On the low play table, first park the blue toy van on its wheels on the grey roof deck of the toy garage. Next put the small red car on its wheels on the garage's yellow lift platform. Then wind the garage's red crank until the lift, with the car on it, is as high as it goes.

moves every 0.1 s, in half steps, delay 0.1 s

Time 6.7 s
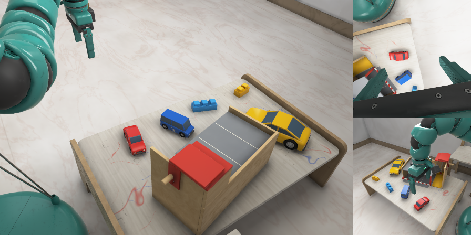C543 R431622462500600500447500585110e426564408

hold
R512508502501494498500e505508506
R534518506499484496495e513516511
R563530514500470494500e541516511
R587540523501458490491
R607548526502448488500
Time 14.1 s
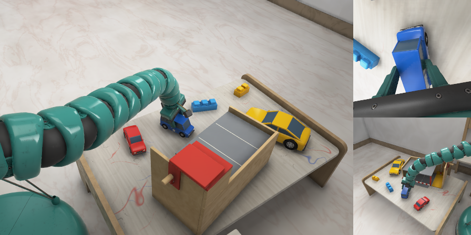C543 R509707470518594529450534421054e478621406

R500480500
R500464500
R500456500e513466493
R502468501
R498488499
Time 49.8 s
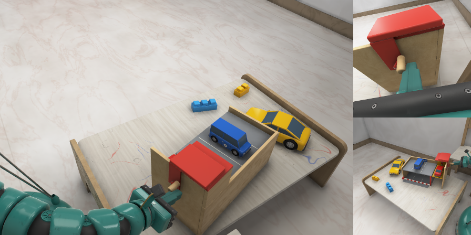C543 R507667359562543565573500431000e413630326

R481472519
R482482517
R488488513
hold
hold
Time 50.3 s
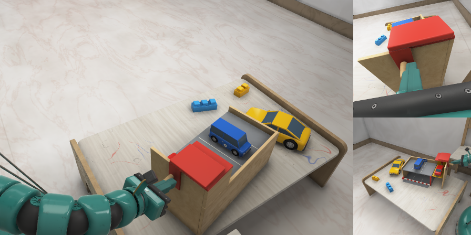C543 R504663362562543566573500431000e409628329

hold
R488498479
R475500454500500500540
R460502435500500500540e465500458
R448502431499500502540e458498453
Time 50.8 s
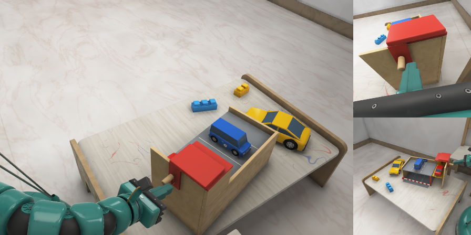C543 R499663354563542565572499431000e405628324

R451502443499500502540
R462502461500500500540
R479500481500498500540
R491500495
hold
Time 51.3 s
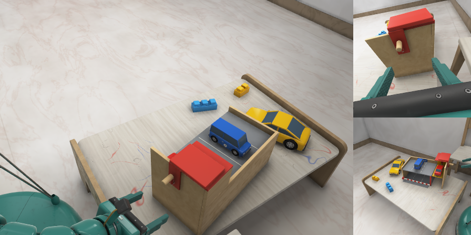C543 R491663345562543566573500431080e399627318

hold
hold
hold
hold
hold
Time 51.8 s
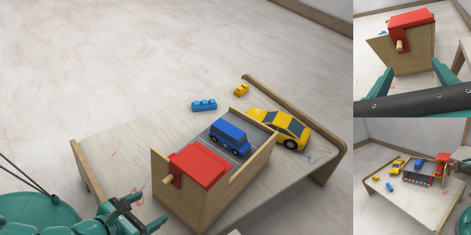C543 R491663345562543566573500432080e399627318

hold
hold
hold
hold
hold
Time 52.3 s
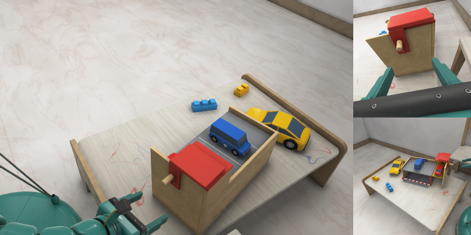C543 R491663345562543566573500432080e399627318

done
